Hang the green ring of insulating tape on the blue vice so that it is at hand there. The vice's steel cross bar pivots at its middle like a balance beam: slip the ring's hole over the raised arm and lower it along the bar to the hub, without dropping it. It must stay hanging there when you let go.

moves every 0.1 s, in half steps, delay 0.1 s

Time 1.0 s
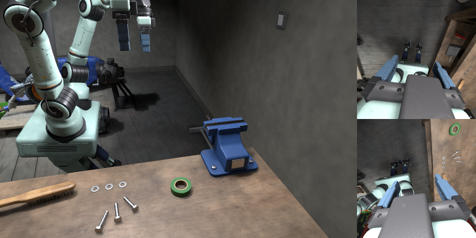C530 R459539426500600500523500403094e394517419 L464557500500600500523500403094e400521533

hold
R508508490500504498500
R521520475500508498500
R538538452499518494500
R552556434496526493500
R558568425496534491500
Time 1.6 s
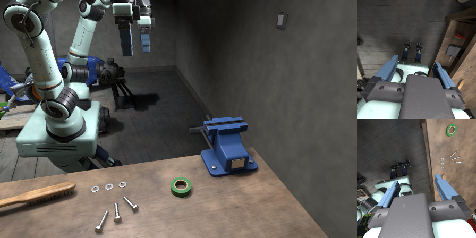C530 R463543421502600499517499401094e395517419 L464557500500600500523500403094e400521533

R560574422495538489500
R559576427495540487500
R555576430495542487500
R552576434495542487500
R549574437495542487500
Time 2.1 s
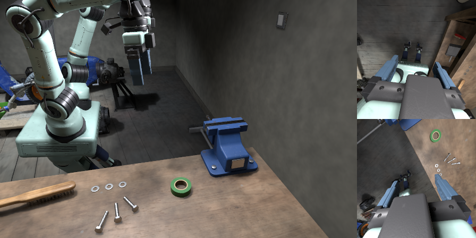C530 R476559405509599494487496401094e398518418 L464557500500600500523500403094e400521533

R547574440495542487500
R546576442495542487500
R544578442495542487500
R544580444495542487500
R543582445494542485500
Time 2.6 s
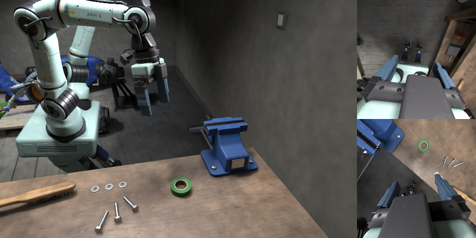C530 R486576392515598487456495411094e404519417 L464557500500600500523500403094e400521533

R543586445494540485500
R543592445495540487500
R542598443495540487500
R541602447495538489500
R536602451495534489500
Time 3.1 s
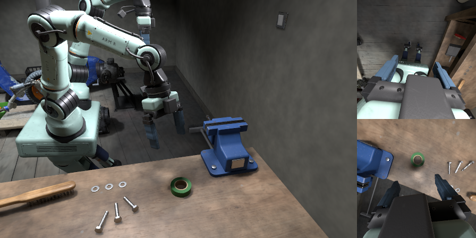C530 R496596379519595478430498429094e413523414 L464557500500600500523500403094e400521533

R530590460496526491500
R522574472497516495500
R513548485499508496500
R506524492
hold
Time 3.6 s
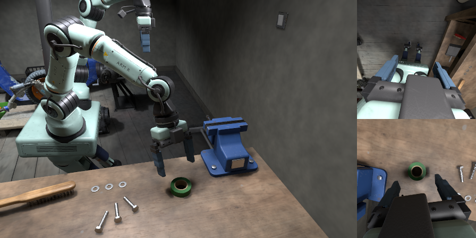C530 R501613372520594473419500441094e424529411 L464557500500600500523500403094e400521533

hold
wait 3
R504518493
R508536484
R513556476
R515562476
